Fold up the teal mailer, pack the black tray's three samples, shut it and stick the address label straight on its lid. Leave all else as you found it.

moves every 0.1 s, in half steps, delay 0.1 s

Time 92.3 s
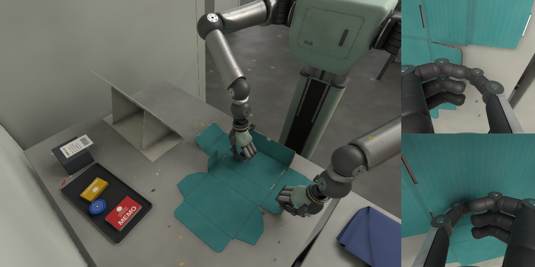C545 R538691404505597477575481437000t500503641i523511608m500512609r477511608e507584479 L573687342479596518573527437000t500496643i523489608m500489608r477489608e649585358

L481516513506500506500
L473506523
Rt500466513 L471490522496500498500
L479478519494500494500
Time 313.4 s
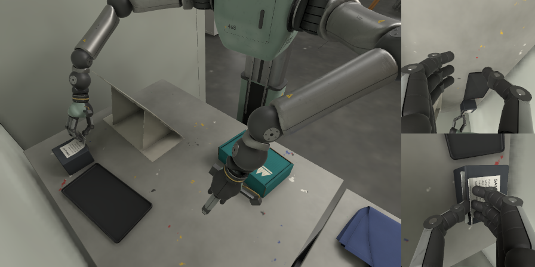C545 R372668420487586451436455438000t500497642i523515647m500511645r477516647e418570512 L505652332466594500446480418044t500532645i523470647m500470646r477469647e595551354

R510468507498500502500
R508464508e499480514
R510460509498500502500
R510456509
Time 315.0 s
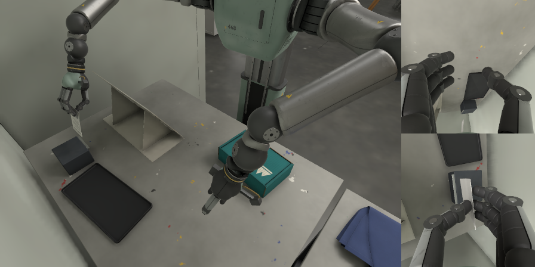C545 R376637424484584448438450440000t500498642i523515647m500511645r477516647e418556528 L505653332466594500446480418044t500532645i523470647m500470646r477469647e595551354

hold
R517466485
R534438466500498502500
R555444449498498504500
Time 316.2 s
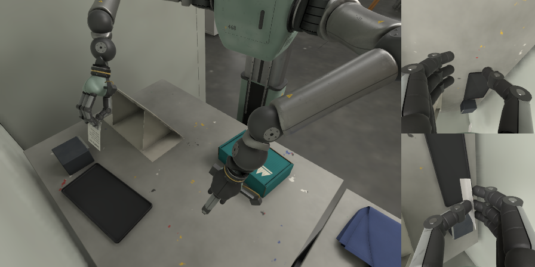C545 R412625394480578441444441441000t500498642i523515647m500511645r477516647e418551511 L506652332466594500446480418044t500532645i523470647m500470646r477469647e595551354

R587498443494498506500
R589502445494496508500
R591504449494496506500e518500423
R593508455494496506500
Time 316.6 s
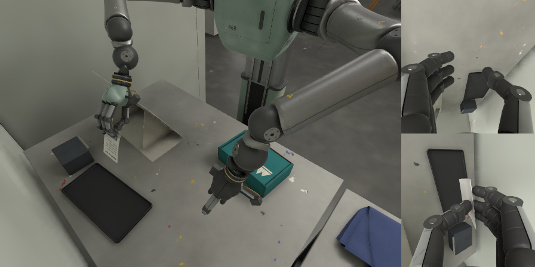C545 R431626381479575437448437442000t500498642i523515647m500511645r477516647e420551497 L506652332466594500446480418044t500532645i523470647m500470646r477469647e595551354

R594510459492496508500
R598514463492496508500e528510423
R598516465494496506500
R596516467494496506500
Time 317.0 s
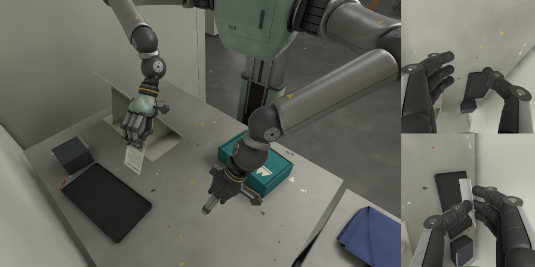C545 R452629372477570433453432445000t500498642i523515647m500511645r477516647e426552481 L506652332466594500446480418044t500532645i523470647m500470646r477469647e595551354

R598518469492496506500
R598518469492496508500e542548428
R590516473494496508500e541568442
R555510485e524552467
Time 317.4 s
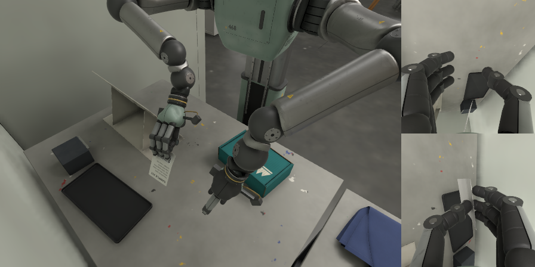C545 R473633365476566429458427447000t500498642i523515647m500511645r477516647e435558464 L506653332466594500446480418044t500532645i523470647m500470646r477469647e595551354

R518502497
hold
hold
hold
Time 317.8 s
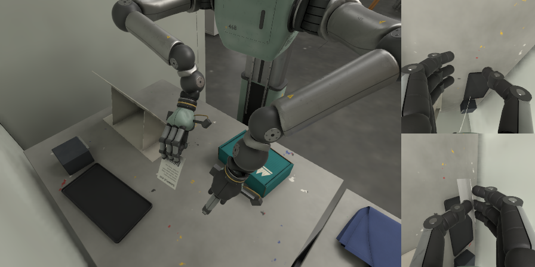C545 R478634363475565428459426447000t500498642i523515647m500511645r477516647e438565460 L506652332466594500446480418044t500532645i523470647m500470646r477469647e595551354

hold
R500498504
hold
hold
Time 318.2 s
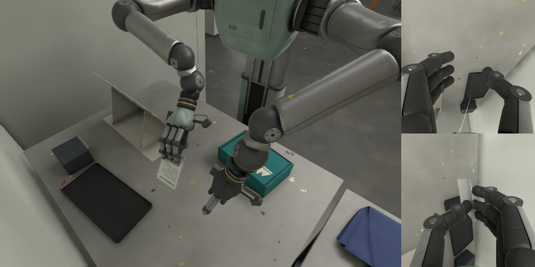C545 R478634363475565428459426447000t500498642i523515647m500511645r477516647e438565460 L506652332466594500446480418044t500532645i523470647m500470646r477469647e595551354

hold
B498501499
B492505496
B483511492
B474516488
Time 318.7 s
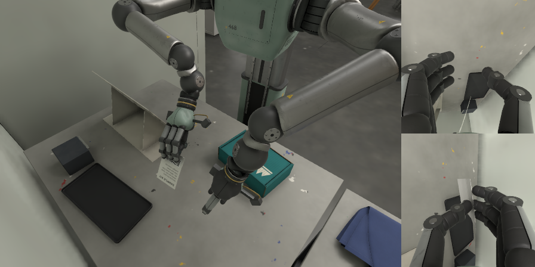C545 R478634364475565428458426448000t500498642i523515647m500511645r477516647e439565462 L506653333466594500445481418044t500532645i523470647m500470646r477469647e596551355

B466521485
B459526481
B453530478
B449532476
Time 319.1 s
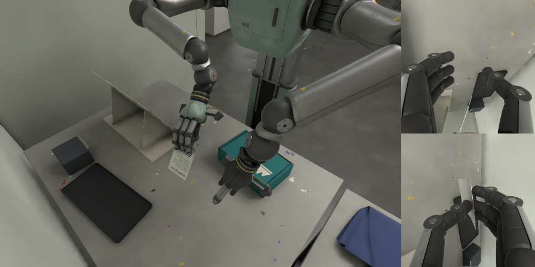C545 R489634373472565429456426450000t500498642i523515647m500511645r477516647e454564472 L515652341466594502442480421044t500532645i523470647m500470646r477469647e606551358

B447534475
B445536474
B444536473
B444536473
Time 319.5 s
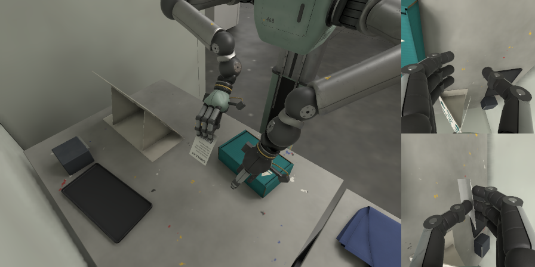C545 R506634387467565431452426453000t500498642i523515647m500511645r477516647e479565488 L530652353466594504436480426044t500532645i523470647m500470646r477469647e622551363

B448534476
B451531477
B456528479
B462524482
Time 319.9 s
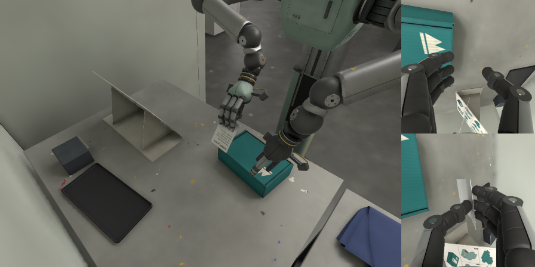C545 R526633399461565434449426457000t500498642i523515647m500511645r477516647e505565503 L547652363466594507431480431044t500532645i523470647m500470646r477469647e638551367

B469519486
B478514490
B487508494
hold
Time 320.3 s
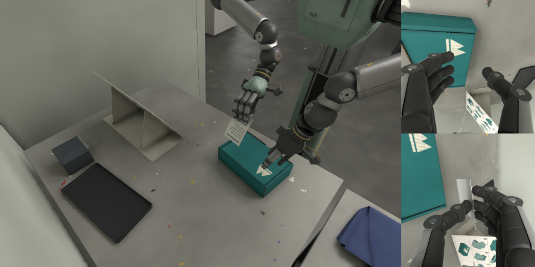C545 R537633406458565436447426459000t500498642i523515647m500511645r477516647e522565510 L557652369467594508428480434044t500532645i523470647m500470646r477469647e648551368

hold
hold
hold
hold
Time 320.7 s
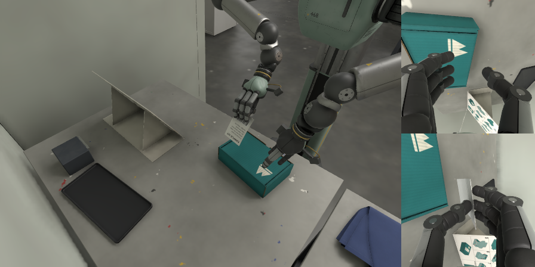C545 R537634407458565436446426459000t500498642i523515647m500511645r477516647e523565511 L556653369467594509427480434044t500532645i523470647m500470646r477469647e648551369

hold
hold
hold
hold
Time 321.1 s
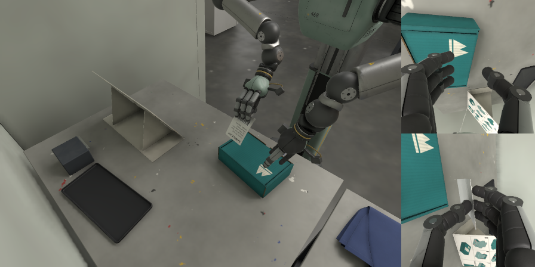C545 R538633406458565436447426459000t500498642i523515647m500511645r477516647e523565511 L557652369467594509427480434044t500532645i523470647m500470646r477469647e649551368

hold
R517522485493500510500e509542486 L502500502
R530546466487500517500e515576477 L504504502
R534556462485500519500e524564469 L502508500
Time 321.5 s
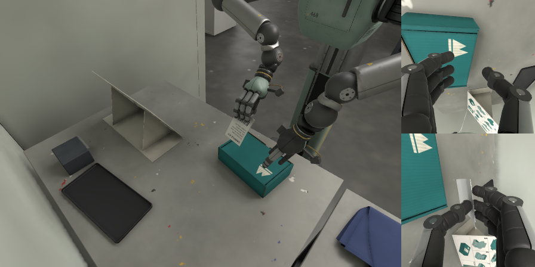C545 R539635405457562435449424461000t500498642i523515647m500511645r477516647e524568510 L557653370467594509427480434044t500532645i523470647m500470646r477469647e649551368

R532554468485500519500 L502508500
R523550481489500513500 L502506502
R516546493 L502504502498500500500
R510528501 L502502502
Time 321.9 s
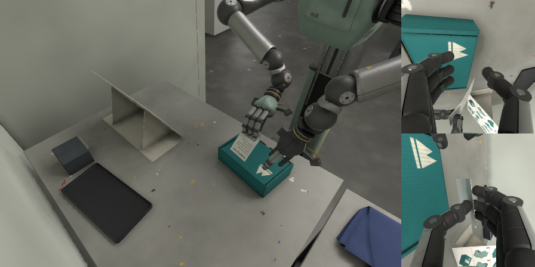C545 R544648397449551430458415469000t500498642i523515647m500511645r477516647e529577502 L557655369467594509427480434044t500532645i523470647m500470646r477469647e649552368

hold
hold
hold
R514508505500502500500
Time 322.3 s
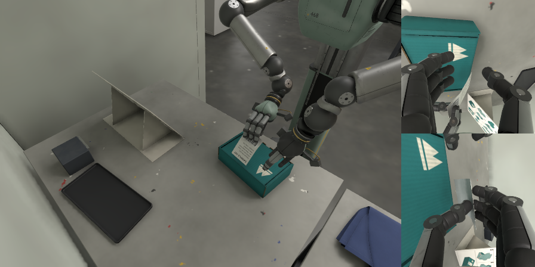C545 R546651397449550430459414469000t500498642i523515647m500511645r477516647e530578500 L557655369467594508427480435044t500532645i523470647m500470646r477469647e648552368

R526518509
R527524514e515514487
R521526513500500498500e511510491
R517526513502500496500e508512494
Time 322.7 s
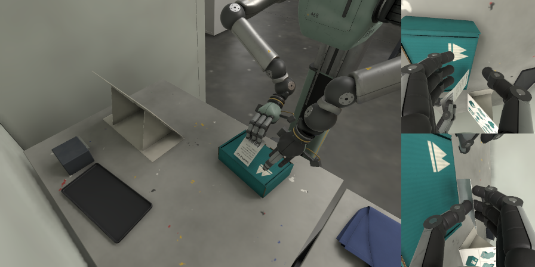C545 R550655399448550431458414469000t500498642i523515647m500511645r477516647e532581499 L557655369467594508427480435044t500532645i523470647m500470646r477469647e648552368

R515528515502500496500
R515526515502500496500
R515524515502500496500
R513522513502500496500
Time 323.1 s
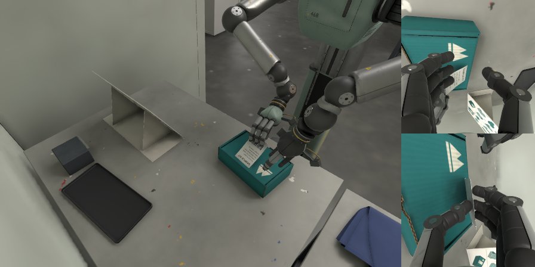C545 R553661401450553431456416468000t500498642i523515647m500511645r477516647e533584498 L557655369467594508427480435044t500532645i523470647m500470646r477469647e648552368

R515524513502500496500
R515524513504500496500
R513520513504500496500
R508512508
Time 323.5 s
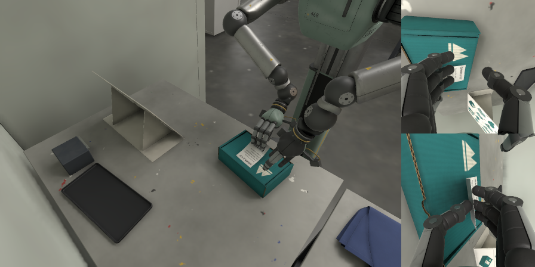C545 R556667403451556433454418466000t500498642i523515647m500511645r477516647e534587498 L557655369467594508427480435044t500532645i523470647m500470646r477469647e648552368

hold
hold
hold
L485508521494502496500t500497500i500504500m500503500r500504500
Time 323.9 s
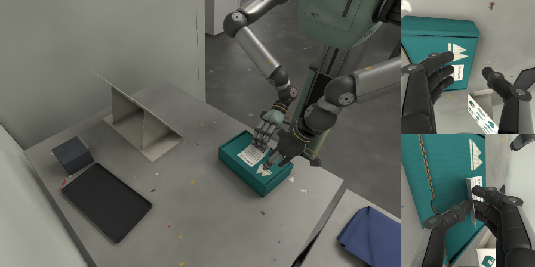C545 R557669404452557433453419465000t500498642i523515647m500511645r477516647e535588499 L557655369467594508427480435044t500532645i523470647m500470646r477469647e648552368

L470518538490502491500t500493500i500507500m500507500r500507500
L461522546488500491500t500490500i500510500m500510500r500511500
L462522544488498491500t500488500i500512500m500511500r500512500
L466520542488500491500i500507500m500507500r500507500
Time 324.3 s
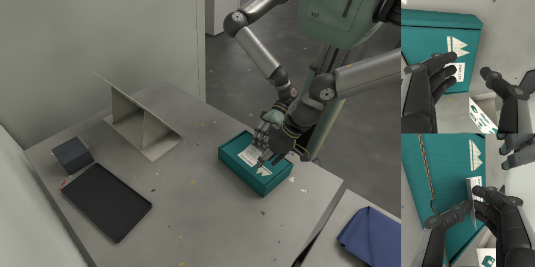C545 R557669404452557433453419465000t500498642i523515647m500511645r477516647e535588499 L552659375471596503426480436034t500527645i523475647m500475646r477475647e638553371

L466520542488500491500t500493498i500504499m500503499r500504499
L468522542486500491500t500499500i500501500m500501500r500502500
R502498504 L466522542486500491500t500498500i500503500m500503500r500503500
L466522542488500491500t500496499i500503499m500502500r500503499
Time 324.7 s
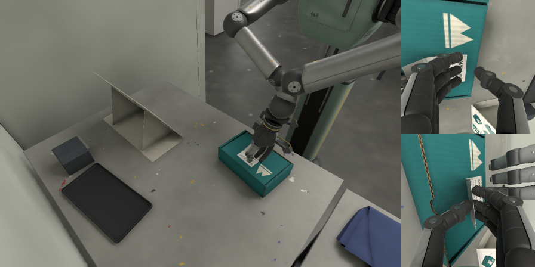C545 R557669404452557433453419465000t500498642i523515647m500511645r477516647e535588499 L544664383478597494424479438019t500518644i523483646m500482646r477483646e624555379

L470522538490500491500t500485494i500508497m500507498r500508497
L481522525492500496500t500499500i500501500m500501500r500501500
L493524512t500498500i500501500m500501500r500501500e477516521
Re502494494 L502522502t500494498i500504499m500505499r500504499e487514513
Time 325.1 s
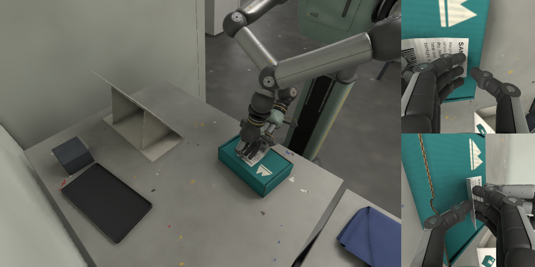C545 R557669404452557433453419465000t500498642i523515647m500511645r477516647e535588499 L538669390484598487423479439007t500511642i523488645m500486645r477488645e612559388

L502518500500500500500t500504502i500498501m500498501r500498501
L502514500t500497500i500501500m500501501r500502500
Lt500506503i500495502m500496502r500495502
Li500495503m500495503r500495503
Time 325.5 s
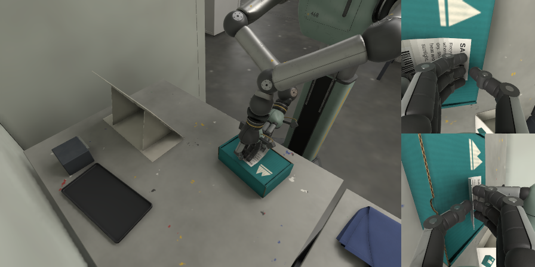C545 R557669404452557433453419465000t500498642i523515647m500511645r477516647e535587498 L537672390484598487423479440005t500512643i523490644m500489644r477490645e610560389

Li500493503r500493503
Rt500499500m500493498 Lm500494504r500493503
Rt500499500m500498499 Li500493503m500494503r500493503
Rm500501500 Li500492503m500494503r500492503
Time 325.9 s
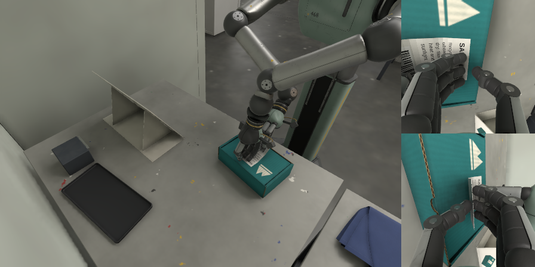C545 R557669404452557433453419465000t500498642i523515647m500511645r477516647e535588498 L537672390484598487423479440010t500515645i523489645m500488645r477489645e610560389

R500498500t500500499i500501500m500502500r500501500 Li500492503m500493503
Rt500500499i500502500m500502500r500502500 Lr500492503
Rt500499500 Li500491504m500493504r500491503
Rt500497500i500504500m500503500r500504500
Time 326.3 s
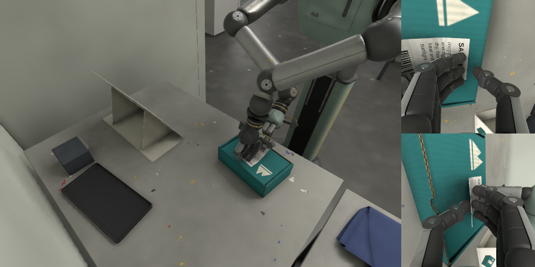C545 R557669404452557433453419465000t500496642i523516647m500513645r477516647e535588498 L537672390484598487423479440011t500516645i523488646m500487646r477488646e610560389

Rt500488502i500507500m500507501r500507500 Lm500493504r500491503
Rt500482502i500505500m500507501r500505500 Li500491503
Rt500480502i500502500r500502500 Lm500493503
Rt500483502i500499500m500502501r500499500 L506516504i500490503
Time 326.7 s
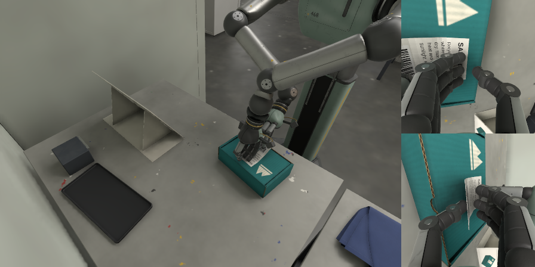C545 R557669404452557433453419465012t500488643i523521647m500518646r477522647e535588498 L537671390484598487423479440011t500516645i523487647m500486647r477486647e610560389

Rt500487502i500498500m500500501r500498500 Lm500492503
Ri500497500r500497500
Ri500498500
Rt500494501 Li500490503
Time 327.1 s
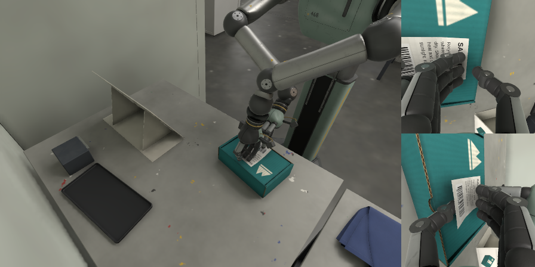C545 R557668404452557433453419465026t500476644i523520647m500520647r477521647e535587498 L537671390484598487423479440012t500516645i523487647m500486647r477485647e610560389

hold
Rt500495502
Rt500496502 Li500489502
Lm500492502
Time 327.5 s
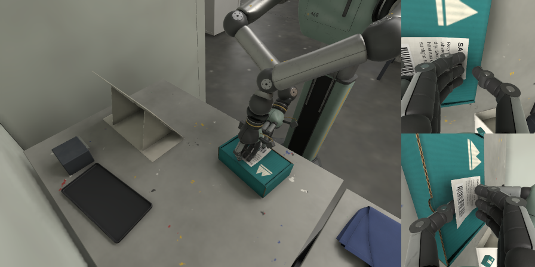C545 R557668404452557433453419465026t500476644i523519647m500519647r477519647e535587498 L537671390484598487423479440012t500516645i523486647m500486647r477485647e610560389

Rt500497502
Lm500491502
Rt500497502 Li500491503
Rt500498501
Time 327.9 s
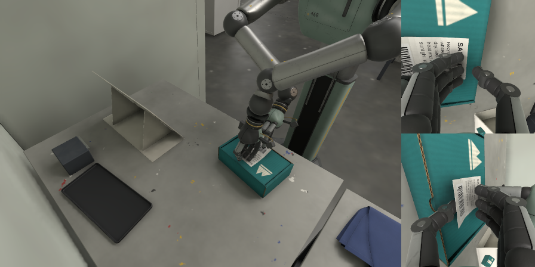C545 R557668404452557433453419465025t500477645i523519647m500519647r477519647e535588498 L537671390484598487423479440012t500516645i523484646m500486646r477485647e610560389

hold
Li500492503m500492503
Rt500498501
R506500506
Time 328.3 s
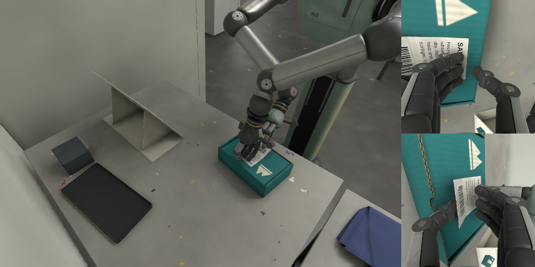C545 R557668404452557433453419465024t500478646i523519647m500519647r477519647e535588498 L537671390483598487423479440013t500516645i523484646m500485646r477485647e610560389

R509496511t500499501
R513496515500500498500t500499500 Li500493504
R517494519t500500499
R521494521
